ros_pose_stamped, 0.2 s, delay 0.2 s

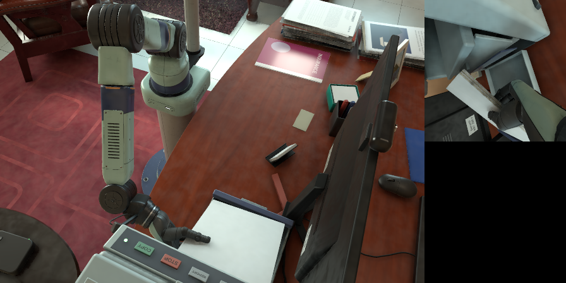R 557 392 886, -32 94 13, 52 29 -80, 5, tips 15 35 124, 23 56 125, 2 55 125, -13 54 121, -27 51 108. Camera 795 507 1654, -54 -23 -81, -41 91 1
pose: {position: {x: 0.5568, y: 0.3917, z: 0.8860}, orientation: {x: -0.587, y: -0.304, z: -0.113, w: 0.742}}
gripper: {position: 0.0053}
thumb: {thumb_x: 0.0154, thumb_y: 0.0353, thumb_z: 0.1240}
index: {index_x: 0.0229, index_y: 0.0559, index_z: 0.1254}
middle: {middle_x: 0.0020, middle_y: 0.0553, middle_z: 0.1251}
ring: {ring_x: -0.0131, ring_y: 0.0538, ring_z: 0.1211}
little: {little_x: -0.0273, little_y: 0.0510, little_z: 0.1085}

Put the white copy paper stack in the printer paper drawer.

pose: {position: {x: 0.5451, y: 0.3956, z: 0.8586}, orientation: {x: -0.603, y: -0.301, z: -0.121, w: 0.728}}
gripper: {position: 0.0000}
thumb: {thumb_x: 0.0159, thumb_y: 0.0734, thumb_z: 0.1034}
index: {index_x: 0.0189, index_y: 0.0336, index_z: 0.1143}
middle: {middle_x: 0.0050, middle_y: 0.0423, middle_z: 0.1181}
ring: {ring_x: -0.0123, ring_y: 0.0494, ring_z: 0.1194}
little: {little_x: -0.0264, little_y: 0.0509, little_z: 0.1086}
